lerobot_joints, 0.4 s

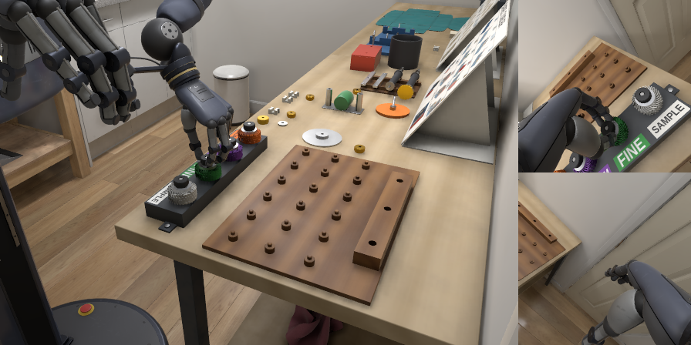R joints 97 70 -60 127 -97 97 -126, 439 -277 332, 0 0 -100, 100 0 0, 96, tips 15 -12 123, 21 106 124, 4 106 125, -13 107 122, -28 104 102. L joints 106 36 -126 136 38 -60 97, 410 83 75, -1 1 -100, -93 38 1, 17, tips 17 -31 124, 24 -62 125, 5 -63 124, -10 -40 61, -21 -39 55. Torso joints 713. Base. Camera 703 -587 472, -24 83 -51, 96 27 -1
{"right_j1.pos": 96.7, "right_j2.pos": 69.8, "right_j3.pos": -59.7, "right_j4.pos": 126.5, "right_j5.pos": -97.1, "right_j6.pos": 97.2, "right_j7.pos": -126.4, "right_grip.pos": 100, "right_thumb_x.pos": 14.9, "right_thumb_y.pos": -12.0, "right_thumb_z.pos": 123.1, "right_index_x.pos": 21.1, "right_index_y.pos": 105.7, "right_index_z.pos": 124.2, "right_middle_x.pos": 3.9, "right_middle_y.pos": 106.3, "right_middle_z.pos": 125.3, "right_ring_x.pos": -12.5, "right_ring_y.pos": 106.7, "right_ring_z.pos": 121.6, "right_little_x.pos": -28.2, "right_little_y.pos": 104.4, "right_little_z.pos": 102.2, "left_j1.pos": 106.2, "left_j2.pos": 36.0, "left_j3.pos": -126.4, "left_j4.pos": 135.8, "left_j5.pos": 38.1, "left_j6.pos": -60.2, "left_j7.pos": 96.7, "left_grip.pos": 17, "left_thumb_x.pos": 16.6, "left_thumb_y.pos": -30.8, "left_thumb_z.pos": 123.6, "left_index_x.pos": 23.8, "left_index_y.pos": -61.7, "left_index_z.pos": 124.5, "left_middle_x.pos": 5.4, "left_middle_y.pos": -62.9, "left_middle_z.pos": 124.4, "left_ring_x.pos": -9.7, "left_ring_y.pos": -40.2, "left_ring_z.pos": 61.2, "left_little_x.pos": -20.7, "left_little_y.pos": -39.4, "left_little_z.pos": 55.3, "t1.pos": 712.6, "forward.pos": 0.0, "left.pos": 0.0, "turn_left.pos": 0.0}

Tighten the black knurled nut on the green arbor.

{"right_j1.pos": 96.8, "right_j2.pos": 69.7, "right_j3.pos": -59.7, "right_j4.pos": 126.4, "right_j5.pos": -97.1, "right_j6.pos": 97.3, "right_j7.pos": -126.4, "right_grip.pos": 100, "right_thumb_x.pos": 14.9, "right_thumb_y.pos": -12.0, "right_thumb_z.pos": 123.1, "right_index_x.pos": 21.1, "right_index_y.pos": 105.6, "right_index_z.pos": 124.3, "right_middle_x.pos": 3.9, "right_middle_y.pos": 106.3, "right_middle_z.pos": 125.3, "right_ring_x.pos": -12.6, "right_ring_y.pos": 106.7, "right_ring_z.pos": 121.6, "right_little_x.pos": -28.2, "right_little_y.pos": 104.3, "right_little_z.pos": 102.2, "left_j1.pos": 116.5, "left_j2.pos": 38.3, "left_j3.pos": -138.8, "left_j4.pos": 130.1, "left_j5.pos": 43.9, "left_j6.pos": -26.4, "left_j7.pos": 64.1, "left_grip.pos": 1, "left_thumb_x.pos": 17.7, "left_thumb_y.pos": -58.8, "left_thumb_z.pos": 111.5, "left_index_x.pos": 21.9, "left_index_y.pos": -48.6, "left_index_z.pos": 119.6, "left_middle_x.pos": 5.2, "left_middle_y.pos": -49.7, "left_middle_z.pos": 118.4, "left_ring_x.pos": -9.7, "left_ring_y.pos": -40.2, "left_ring_z.pos": 58.2, "left_little_x.pos": -21.0, "left_little_y.pos": -40.3, "left_little_z.pos": 52.6, "t1.pos": 711.7, "forward.pos": 0.0, "left.pos": 0.0, "turn_left.pos": 0.0}
